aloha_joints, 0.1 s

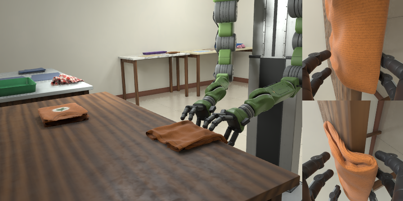R joints -27 -12 20 80 139 30 39, 603 -4 781, 91 19 -38, -40 9 -91, 79, tips 18 -47 147, 18 48 147, -18 47 147, -18 -45 146. L joints -2 -18 34 72 38 -29 -25, 633 126 781, 88 -24 -41, -40 9 -91, 77, tips 19 47 147, 18 -46 147, -18 -48 147, -18 48 147. Torso joints 660. Base. Camera 1412 690 1156, -64 -73 -24, -75 66 -5
[-0.030, -0.316, 0.590, 1.252, 0.667, -0.510, -0.441, 0.61, 0.019, 0.047, 0.147, 0.018, -0.046, 0.147, -0.018, -0.048, 0.147, -0.018, 0.048, 0.147, -0.463, -0.212, 0.357, 1.404, 2.427, 0.515, 0.672, 0.63, 0.018, -0.047, 0.147, 0.018, 0.048, 0.147, -0.018, 0.047, 0.147, -0.018, -0.045, 0.146, 0.660, 0.000, 0.000, 0.000]

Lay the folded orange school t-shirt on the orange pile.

[-0.029, -0.321, 0.602, 1.257, 0.658, -0.523, -0.423, 0.57, 0.019, 0.045, 0.147, 0.018, -0.041, 0.147, -0.018, -0.044, 0.147, -0.018, 0.044, 0.147, -0.459, -0.220, 0.371, 1.412, 2.446, 0.527, 0.644, 0.58, 0.018, -0.045, 0.147, 0.018, 0.043, 0.147, -0.018, 0.042, 0.147, -0.018, -0.040, 0.146, 0.660, 0.000, 0.000, 0.000]
